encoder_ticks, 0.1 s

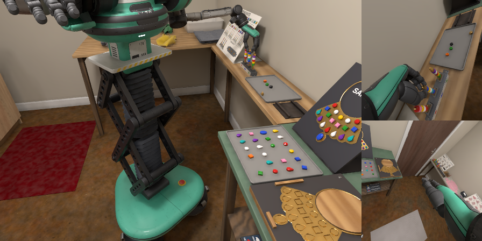R joints 66 111 -33 127 103 -76 25, 342 -377 1263, 0 0 -100, 100 0 0, 30, tips 55 104 74, 27 143 97, 5 153 102, -18 145 97, -40 123 85. L joints -48 29 71 90 81 -65 -45, 107 688 918, 0 0 -100, -96 -28 0, 6, tips 15 -34 123, 21 -58 126, 4 -53 124, -13 -51 122, -27 -53 109. Torso joints 352. Base. Camera 799 -507 1334, -62 57 -55, 70 72 -4
2800,3307,1670,3490,3215,1187,2329,30,55,104,74,27,143,97,5,153,102,-18,145,97,-40,123,85,1497,2377,2860,3075,2969,1311,1539,6,15,-34,123,21,-58,126,4,-53,124,-13,-51,122,-27,-53,109,352,0,0,2048

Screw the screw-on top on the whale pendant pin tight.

2800,3307,1670,3490,3215,1186,2329,29,55,104,74,27,143,97,5,153,101,-18,144,98,-40,123,85,1506,2413,2861,3015,3028,1258,1410,0,16,-46,119,20,-48,123,4,-52,123,-13,-50,121,-27,-53,109,352,0,0,2048
